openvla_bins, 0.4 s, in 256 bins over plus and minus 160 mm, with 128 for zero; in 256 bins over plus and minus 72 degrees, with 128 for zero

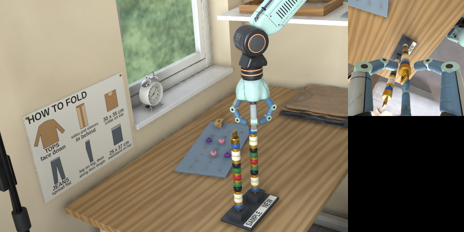R 227 30 1288, 10 91 40, 79 17 -58, 37, tips 0 -26 133, 23 13 132, -23 13 132. Base. Camera 817, -10 -91 -40

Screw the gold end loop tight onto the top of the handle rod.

128 128 128 125 104 117 67 128 128 128 128 128 128 128 128 128 128 128 128
